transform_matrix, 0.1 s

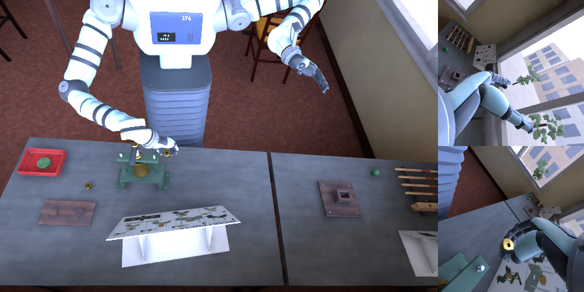R 449 -72 262, 1 -1 -100, -1 100 -1, 20, tips 13 23 104, 20 55 105, 5 55 105. L 457 362 617, 94 -28 17, -33 -88 35, 81, tips 13 10 103, 18 -89 104, 3 -89 105. Base. Camera 954 -74 1094, -52 21 -83, 18 98 13
right matrix: -1.000 -0.013 0.006 0.449 -0.013 1.000 -0.010 -0.072 -0.006 -0.010 -1.000 0.262; gripper: 0.020; thumb: 0.013 0.023 0.104; index: 0.020 0.055 0.105; middle: 0.005 0.055 0.105
left matrix: -0.051 -0.328 0.943 0.457 0.386 -0.878 -0.284 0.362 0.921 0.350 0.171 0.617; gripper: 0.081; thumb: 0.013 0.010 0.103; index: 0.018 -0.089 0.104; middle: 0.003 -0.089 0.105
base: 0.000 0.000 0.000

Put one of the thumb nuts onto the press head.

right matrix: -0.904 -0.428 -0.002 0.448 -0.428 0.904 -0.005 -0.083 0.004 -0.004 -1.000 0.264; gripper: 0.005; thumb: 0.014 0.039 0.099; index: 0.019 0.049 0.103; middle: 0.005 0.045 0.101
left matrix: -0.051 -0.328 0.943 0.456 0.387 -0.877 -0.284 0.362 0.921 0.350 0.172 0.617
